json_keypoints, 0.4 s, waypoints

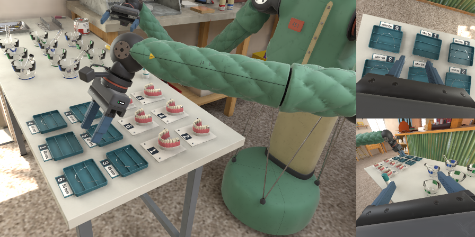R 690 -490 148, 71 67 -21, 70 -71 12, 110. L 1010 0 48, 51 -1 -86, -3 -100 -1, 54. Camera 1200 542 451, -54 -64 -54, -79 60 8
{"right": {"points": [604.4, -570.5, 173.0, 644.7, -444.3, 140.3, 735.4, -536.1, 156.2]}, "left": {"points": [949.3, 1.8, 151.6, 1009.1, -36.7, 48.0, 1011.4, 37.6, 48.4]}}

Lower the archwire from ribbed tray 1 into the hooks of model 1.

{"right": {"points": [604.4, -570.5, 173.0, 644.8, -444.3, 140.2, 735.4, -536.1, 156.2]}, "left": {"points": [832.2, 66.3, 168.3, 893.9, 31.5, 64.7, 891.6, 105.2, 64.8]}}
